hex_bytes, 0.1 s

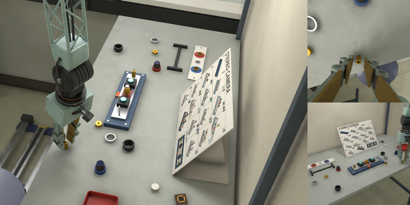R -226 1002 896, -16 98 13, -65 0 -76, 32. Base. Camera 1851, 5 67 74, 100 -8 0

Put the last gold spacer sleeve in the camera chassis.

80B7FF824800800800D1B800800800
